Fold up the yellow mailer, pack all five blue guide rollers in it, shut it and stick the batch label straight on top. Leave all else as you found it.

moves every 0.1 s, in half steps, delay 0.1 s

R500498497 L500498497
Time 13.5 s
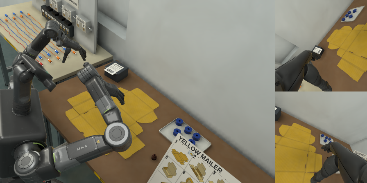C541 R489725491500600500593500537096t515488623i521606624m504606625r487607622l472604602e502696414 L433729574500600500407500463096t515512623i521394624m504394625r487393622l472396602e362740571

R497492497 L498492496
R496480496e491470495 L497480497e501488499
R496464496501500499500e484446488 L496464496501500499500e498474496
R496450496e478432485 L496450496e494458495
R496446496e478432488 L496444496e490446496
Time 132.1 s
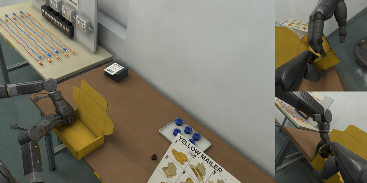C541 R418773485511589543533456583068t515506624i521591625m504588625r488588622l473590609e432763373 L430785504504600497426505567006t514464623i521444624m504441624r488440622l473439610e339740502

R507524498493502502500i499488501
hold
Ri499487501
R508520500t500504500i499493501m500497500r500498500l500496500
R507510498t500509500i499497500m500492500r500492500l500490500
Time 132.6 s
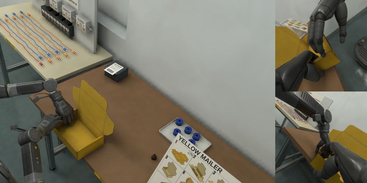C541 R418773485511589545533454583068t515506624i521591625m504588625r488588622l473590609e431764372 L430785504504600497426505567006t514464623i521444624m504441624r488440622l473439610e340740502

R507500498t500513500i499498500m500488500r500488500l500487500
R506486500t500512500m500488500r500488500l499489500
R504476501t500503500i499494501m501500500r499500500l500502500e509494517
R503466500t500506499i500490500m500500499r500501500l500503500
R508464494497496500500t500507499i500490500m500500499r500501500l500502500
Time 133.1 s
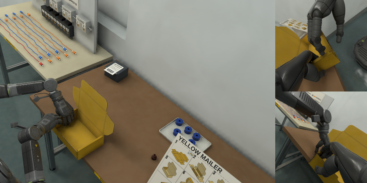C541 R418770485511590541533457584047t515520624i521589625m504575625r488575622l472576609e432763375 L430785504504600497426505567006t514464623i521444624m504441624r488440622l473439610e339740502

R539466468490478499500t500499500i500499500m500497500r500497500l500497500
R578470441481458497500t500499501i500498500m500496501r500495500l500495500 Ll501502499
R598468424480448495500i500495500m500496501r500495500e661422435
R599470425478446494500i500489500m500497500
R599482441477444496500t501514497i500493500m500496499 Lt501493498m500498501l501500500
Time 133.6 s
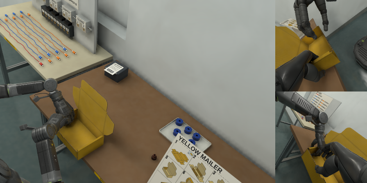C541 R431762475505594533510466594040t515522624i521580625m504573625r488573622l473575609e455754368 L430785504504600497426505567006t514464623i521444624m504441624r488440622l473440609e339740502

R600494461476444497500t500501500i500499500m500499500
R605502471476444497500i500499500
R602506473479444497500t499493501i500498500
R598514475479446497500
R585524480480450498500
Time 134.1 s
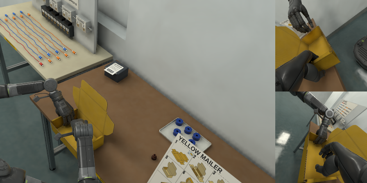C541 R457761464498599514462487591033t515524624i521573625m504571625r488572622l473574609e480728361 L430785504504600497426505567006t515464623i521444624m504441624r488440622l474439609e339740502

R556548489486466498500 Ll499500500
R527572494493480499500
R506580497
R501566499
R500538500
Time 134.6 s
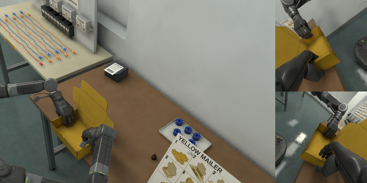C541 R469775461497600502438496578034t515522624i521572625m504571625r488572622l473574609e480728366 L430785504504600497426505567006t515464623i521444624m504441624r488440622l473439609e339740502

R501512501
hold
hold
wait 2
R499498499
hold
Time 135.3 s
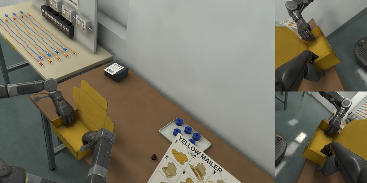C541 R469780461497600502438496579034t515522624i521572625m504571625r488572622l473574609e479730367 L430785504504600497426505567006t515464623i521444624m504441624r488440622l473439609e339740502

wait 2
Rt500504500i500495500m500495500r500494500l500495500 L500510500t503484495i500500501m500500501r500502499l500501500
L503506500t504473488i500506498m500503500r500503499l500502499
Rt500504500i500495500m500495500r500494500l500495500 L503504500500500500500t506465482i499511495m500506498r500504498
Rt500504500i500495500m500495500r500494500l500495500 L503502500t505466482i499513494m500507497r501505498l500502499
Ri500495500m500495500r500494500l500495500 L500500500i499515494m500508497
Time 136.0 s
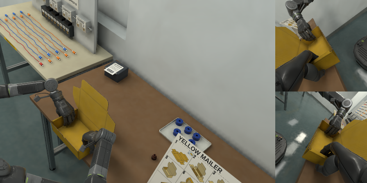C541 R469780461497600502438496579025t515526624i521567625m504566625r488566622l473570609e479730366 L430785504504600497426505567004t515461623i521443624m504441625r487441621l473439609e340740502

Rt500503500i500495500m500494500r500494500l500495500
Rt500504500i500495500m500494500r500494500l500495500 Li500516493
Rt500504500i500495500m500494500r500494500l500495500
Rt500499500i500495500m500494500r500494499l500495500
Ri500495500m500494500r500499499l500495500
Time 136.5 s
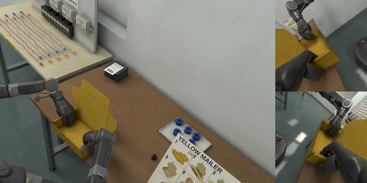C541 R469780461497600502438496579013t515530624i521559626m504557626r488557622l473562609e479730366 L431785504504600497426505567003t515461623i521443624m504442625r488441621l473440609e340740502

Ri500494500m500495500l500495500 L499500499
Ri500494500m500499499l500495500
Rt501515496i500494497m500496497r500498499l500499500
Rt503529490i499488494m501493496r500497499l501498499
R499496499t505538483i499485491m501490495r501496498l501497499 L499496499
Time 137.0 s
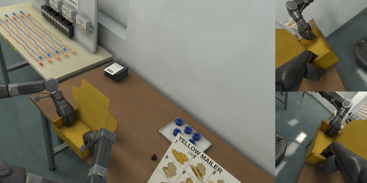C541 R469780461497600502438496578007t515529624i521550625m504553625r487556621l472557610e479730366 L431785504504600497426505567003t515460623i521442624m504442625r488441621l473440609e340740502

R499488499m501489495r501495498 L499488499
R497480494500502500500i499484492m501488494 L498482496501502499500
R493478483500504500500r500496498l501496499 L499480489501504499500
R490482475500508500500 L499484480500506500500
R490490472500508500500i498485492 L500490479500506500500
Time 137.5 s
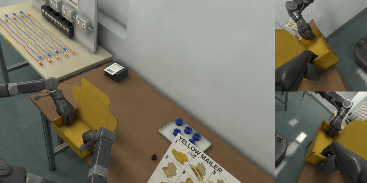C541 R468777459498600502438497579004t515532624i521550624m506552625r488555621l473557610e480729365 L431782504504600497427505568003t515461623i521443624m504442625r488441621l473440609e340739502

R490496472500508500500 L500496479500506500500
R490498472500508500500 L500500479501506499500
R492498476500508500500 L499500483
hold
L500498497501500501500
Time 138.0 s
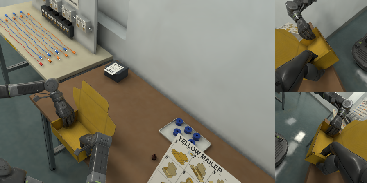C541 R466776452498600502443497582004t515532624i521550624m507552625r487555621l473557610e480728356 L431781498504600497431505572003t515461623i521443624m504442625r488441621l473440609e340740502

Rl501495499
L499498499500500500500
Lt503467482i498516493m501508497r500504499l501500500 B502501500
B509502500
B520504500
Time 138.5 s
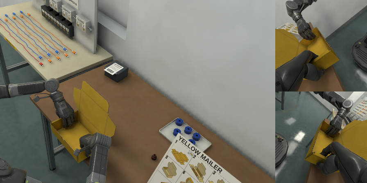C541 R466776452498600502443497582004t515532624i521549624m507552625r487555621l473557610e480728356 L431781498504600497431505573003t515461623i521443624m504442625r488441621l473440609e341740502

B530506500
Ri498486493l502495498 B540509499
B547510499
B553512499
R499498501 B557513499
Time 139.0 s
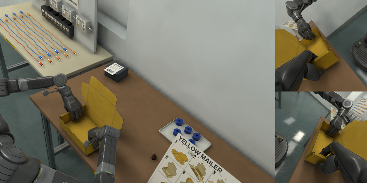C541 R476776466498600502443497582003t516532624i523549624m507552625r487555621l474556610e490728371 L441781512504600497432505573003t514460623i519443624m504442625r487441622l474440609e351740516

Li501517493r501505498l499500500 B561513499
B562513499
L500498500 B561513499
B558513499
B553511500
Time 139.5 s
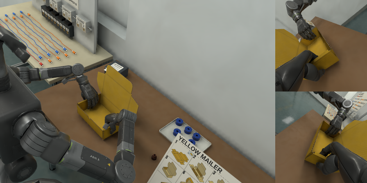C541 R495776493498600502444497583003t516532624i524549624m507552625r487555621l474556609e508728397 L460781539504600497432505573003t515461623i520443624m505442625r488441622l473439609e369740543

B547510500
B539509500
B530507499
B520504499
B509502500
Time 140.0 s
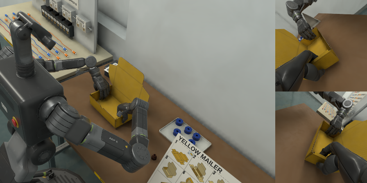C541 R508776513498600502444497583003t516532624i524549624m507552625r487555621l474556609e521728416 L473781559504600496432505573003t515461623i520443624m505442625r488441622l473439609e383740563

Rt504536483i496487493r501495498
R498496496503504500500
hold
hold
hold
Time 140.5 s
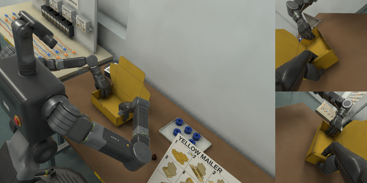C541 R509776514498600503444497583004t515532624i518550624m507552625r488555621l473556610e523728417 L474781560504600497432505573003t515460623i520442624m505442625r488441622l473439609e384740565

hold
hold
hold
R499506499 L499506499
R499514499 L500514500
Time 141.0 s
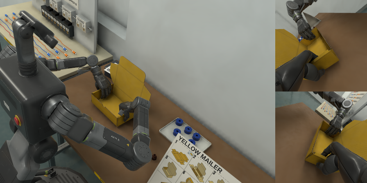C541 R510776514498600503444497583004t515532624i518549624m506551625r488555621l473556610e523728418 L475781561504600497432505573003t515460623i520442624m505442625r488441622l473439609e384740565

R500514500 L499516499t504468482m500509496r500505498l500501500
R500510500 L499510499
R499506499 L499506499
R499504499 L499504499
hold
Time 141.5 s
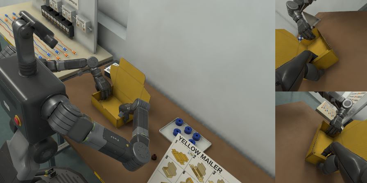C541 R510780514498600502444497583004t515532624i518550624m506551625r488555621l473556610e522730418 L475785561504600497432505573003t515461623i520443624m504442625r487441621l473440609e385741564

hold
R499498501500500500500t504528490i502489495m498490496r501497499l501497499 Lt503475488i500513495m500507497r500503499
Rt501510498i501497499m499497499r500499500l500499500 L499498499t501491497i500504499m500502499r500501500
Rt500499500i499500500m501500500r500501500l500501500 L500498497t500501500i500499500m500499500r500499500l500499500
R496496502i498501500m502501500r500502500l500502500 Lt500501500i499499500l500498500
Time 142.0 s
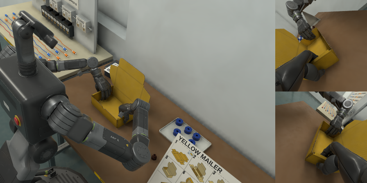C541 R510780514498600502444497582005t515531624i519550624m504552626r488555621l473556609e522730418 L475785561504600497432505573004t515461623i521442624m504442625r487441622l473440609e385741564

Rt500499499i499502500m501502499r500502500l500502500 L501498496t500501500i500498500m500498500r500498500l500497500
R496496502t500499499i499503500m501503499r500503500l500503500 L501496496t500501499i500497500m500497500r500497500l500497500
R497488500t501497499i499509500m501508500r500506500l500507500 L500486497t500506499i500493500m500494500r500494500l500494500
R499470499t501493500i500516502m500510501r500510500l500509500 L499470499t500513500i500487501m500489501r500490500l500490500
R500426497t501487500i500520502m499514501r500516501l499515500 L499426501t501516501i500488501r500490500l500490500
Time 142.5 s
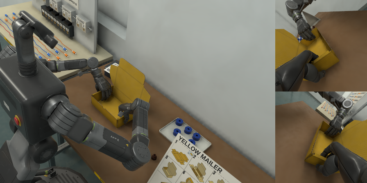C541 R509779515498600503444497583013t514526624i517552623m506555625r488559621l473561610e522730418 L475784560504600497432505573013t514466623i521438624m504438625r487437622l473435609e385741564

R501392490500504500500t500486500i501518501m500515500r500518501l500514500 L495388503499498499500t501510501i500494500m500493500
R501390469501522499500t500490500i502517500m499516499r500514500l500513500 L478378507492490500500t500503501i500499500
R505418446503542500500t500497500i502512500m499510499l500509499 L461396511485478502500m500499500
R526452443506554500500m499506500r500503500 L450420517475464504500
R554478454506560500500i502503500m499502500 L448442526466454505500
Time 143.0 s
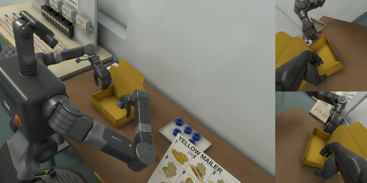C541 R510757509499600504458496590053t515511624i519579625m505579625r488581621l473581610e526721410 L471760561504600492426509567037t515479624i521428625m504428625r487427622l473426609e381734570

R581500473504562498500l500501500 L458460538463448505500
R595510483504562498500 L474470547463448505500
R601516488504560498500 L487474550463450505500
R607520488504562498500 L495472554465448503500
R606520490505562497500 L503470554468448503500
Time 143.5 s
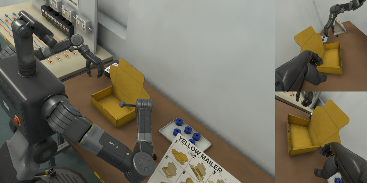C541 R531757502503600508511492599054t515512624i521582625m504581625r488582622l473584609e524718397 L462749570511593464405521524036t515479625i521428625m504428625r487427622l473426609e366733570

R604520491505562497500 L507468555468446503500
R604522491504562496500 L510468555466446505500
R606522492504562496500e499522531 L512468553466446505500
R604522494505562497500 L523470547466448505500
R607522494505562497500 L536470538465450503500
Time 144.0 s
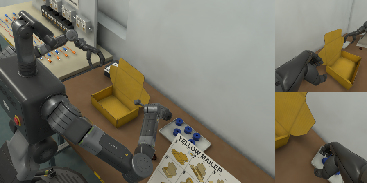C541 R559762501510599509562487578054t515512624i521582625m504581625r488582622l473584609e523723400 L465740584531579448406517471036t515479625i521428625m504428625r487427622l473426609e362732570

R607524494505562497500 L547470531465450503500
R600522496505558497500 L547472526468452503500
R564514498503538497500 L531482517477468501500
R521504500500514497500
L499496499
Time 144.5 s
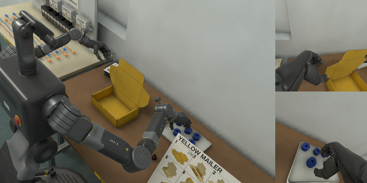C541 R585768500515599507591483538054t515512624i521582625m504581625r488582622l473584609e522728414 L476733592551564443426500433036t515479625i521428625m504428625r487427622l473426609e367732571

hold
hold
R499500499
L497498497
L496498496
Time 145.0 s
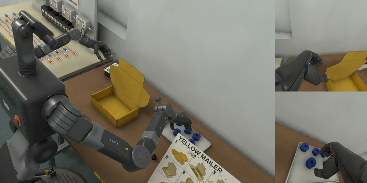C541 R585768500516598507591483538054t515512624i521582625m504581625r488582622l473584609e522729415 L476733592552564443426500433036t515479625i521428625m504428625r487427622l473426609e367732571

hold
hold
hold
R505524510
R505548518
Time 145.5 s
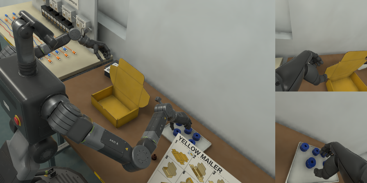C541 R585768500516598507591483538054t515512624i521582625m504581625r488582622l473584609e522729415 L476733592552564443426500433036t515479625i521428625m504428625r487427622l473426609e367732571

R502558515
R500548506
R499534499
R498522496
hold
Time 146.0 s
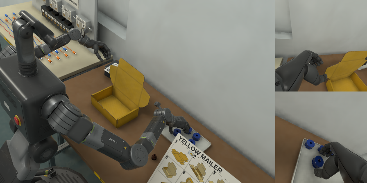C541 R586781503516599507591483538054t515512624i521582625m504581625r488582622l473584609e520733419 L476733592552564443426500433036t515479625i521428625m504428625r487427622l473426609e367732571

R497502500
hold
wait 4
R499496499
hold
R500496497
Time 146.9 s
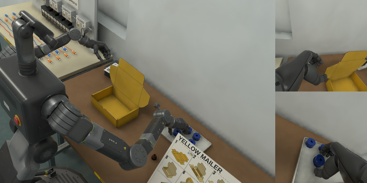C541 R586782503516598507591483538054t515512624i521582625m504581625r488582622l473584609e519734419 L476733592552564443426500433036t515479625i521428625m504428625r487427622l473426609e367732571

hold
hold
Rt500506500i500494500m500494500r500494500l500494500
Rt500512500i500489500m500489500r500489500l500488500
Rt500512500i500488500m500488500r500488500l500488500
Rt500500501i500499500m499500500r500495500l500496500
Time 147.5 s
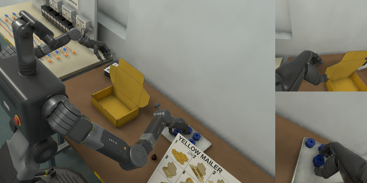C541 R586782502516598507591483538043t515517624i521576625m504576625r488576622l473577609e519733419 L476733592552564443426500433036t515479625i521428625m504428625r487427622l473426609e367732571

Rt501509498i499496499m500499499r500497500l500497500
Rt502524493i499489497m500495498
Rt504538486i499480495m501488497r500497500l500497500
Rt503533487i499479494
Rt503530489i499477494m500489497r500497500l500497500
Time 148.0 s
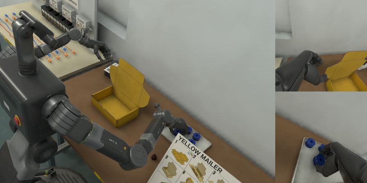C541 R586782502516598507591483538027t516528623i521572625m504570625r488569622l473570609e519733419 L476733592552564443426500433036t515479625i521428625m504428625r487427622l473426609e367732571

Rt503528489m500488496
Rt503527490i500477494m500489497r500498500
R499496499t502525491i500482495m501491497
Rt502521493i500484496m501493498
R499494499t501518495i499486497
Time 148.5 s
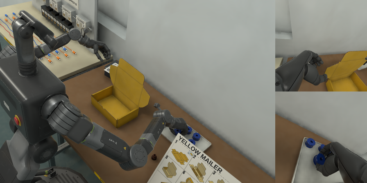C541 R586782502516598507591483538027t515528623i521571625m504569625r488565622l473567609e519733419 L476733592552564443426500433036t515479625i521428625m504428625r487427622l473426609e367732571

R499488499t501515496i499487497m500494498
R499478499t501514496e508488497
R489454498500498500500t501513496i500488497m500495498e513482485
R470420498500492500500e514476472
R435416498500480500500t501516496i500487497e509478454
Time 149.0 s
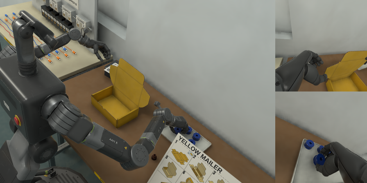C541 R585777502516598507591482538028t515527623i521571625m504569625r488565622l473567609e521731418 L476733592552564443426500433036t515479625i521428625m504428625r487427622l473426609e367732571

R394436499500468500500t502520494i499486496m501494498e499482438
R362466498500460500500t502523493i499485496e492488431
R353472497500456500500t502524493i499483496m500492498r500499500l500499500
R354474502499454501500 L499498499
R359474511499454501500t503523493
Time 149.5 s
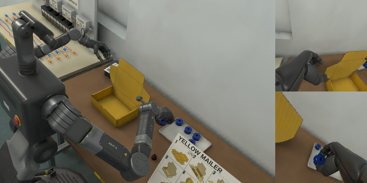C541 R558763502515598512576481562027t515527623i521570625m504569625r488565622l473567609e521727403 L475733592552564443426500433036t515479625i521428625m504428625r487427622l473426609e367732571

R363474528500452503500t503520494i499485496m501493498
R368472552500450503500t502517495i499487497m501494498
R374472570499448501500t502515496i499488497
R377474575499448501500t501514496i499489497m500495498e513512573
R383486581501448501500t501513497i499488497e509514583
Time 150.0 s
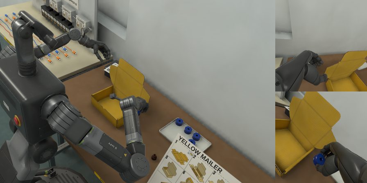C541 R522756511508598516543482588028t515527624i521571625m504568625r488564622l473566609e521728405 L475733592552564443426500433036t515479625i521428625m504428625r487427622l473426609e367732571

R394504593501448501500e501518595
R401518602500448500500t501515496
R406520606500448500500
R412530596501454501500
R427542579501462501500t502517496i500488497
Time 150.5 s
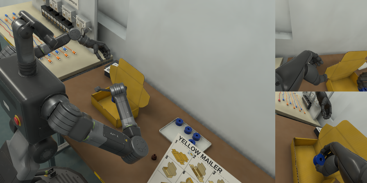C541 R494757535500599517498483599028t515526624i521570625m504568625r488564622l473566609e520732431 L475733592552564443426500433036t515479625i521428625m504428625r487427622l473426609e367732571

R453560549501476501500i500487497
R481580521501488501500
R496588502
R503572497i499488497
R501550496
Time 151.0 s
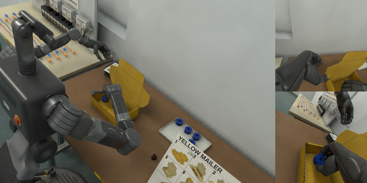C541 R482774547496599516479483596028t515526624i521570625m504568625r488564622l473566609e513738441 L475733592552564443426500433036t515479625i521428625m504428625r487427622l473426609e367732571

R500532497t502515496
R501516499
hold
hold
hold
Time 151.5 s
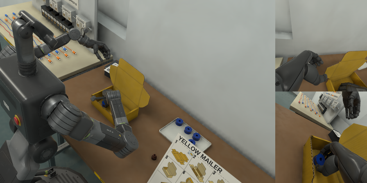C541 R482783547496598517479483596028t515526624i521570625m504568625r488564622l473566609e511740440 L475733592552564443426500433036t515479625i521428625m504428625r487427622l473426609e367732571

R500498497
hold
R501500496
hold
hold
hold
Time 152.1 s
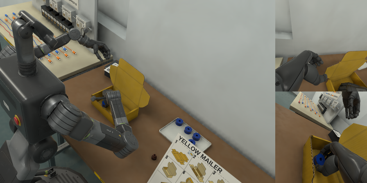C541 R483783547496598517479483596028t516526624i521570625m504568625r488564622l473566609e511740440 L475733592552564443426500433036t515479625i521428625m504428625r487427622l473426609e367732571

Rt500508499i500494499m500498500
R500498497t501500500i500499500m500500501
Rt500499500i500501500m500501500r500501500l500501500
Rt500499500i500501500m500501500r500502500l500502500
Rt500498500i500502500m500502499r500503500l500503500
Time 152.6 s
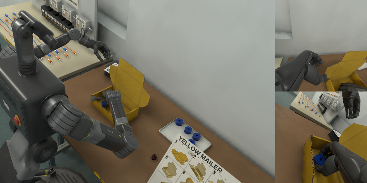C541 R483783547496599517479483596031t516524624i521572626m504569625r488565622l473567609e511740440 L475733592552564443426500433036t515479625i521428625m504428625r487427622l473426609e367732571

Rt500498500i500503500m500503500r500504500l500504500
Rt500491500i500508500m500509500r500511500l500513500
Rt500490500i500509500m500510500r500512500l500512500
Ri500506500r500512500l500509500
Ri500502500l499505500
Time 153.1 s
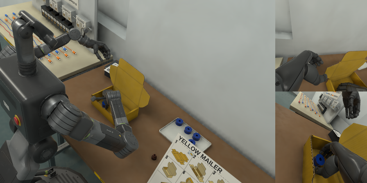C541 R483783547496599517479483596049t515515624i521581626m504579625r488577622l473580609e511740440 L475733592552564443426500433036t515479625i521428625m504428625r487427622l473426609e367732571

hold
Rt500499500
hold
R500496497
R500488497
R500478497
R500460497
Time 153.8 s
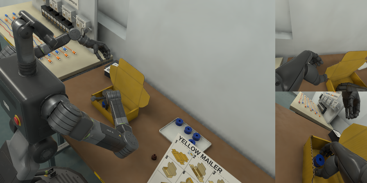C541 R483782547496599517479483596053t515513624i521582626m504581625r488582622l472584609e511740440 L475733592552564443426500433036t515479625i521428625m504428625r487427622l473426609e367732571

R500440497
R508420491500504500500
R521408476500514500500
R545418452499528501500e530472463
R576450423497544503500
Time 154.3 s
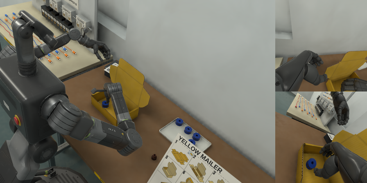C541 R485766545497598517483483597053t515513624i521582626m504581625r488582622l472584609e515735440 L475733592552564443426500433036t515479625i521428625m504428625r487427622l473426609e367732571

R596474406497554503500
R600482399497558503500
R602482398496560504500
R600484402496560504500
R606488407496560504500
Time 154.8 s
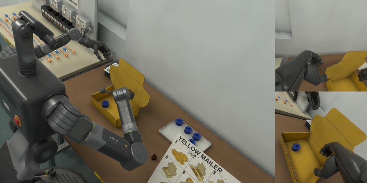C541 R509757523501599515529485594053t515513624i521582626m504581625r488582622l472584609e520732418 L475733592552564443426500433036t515479625i521428625m504428625r487427622l473426609e367732571

R613500418496558504500e503476439
R622510429496558504500e503478457
R627518439496560504500
R628520443496560504500
R627522444495558506500
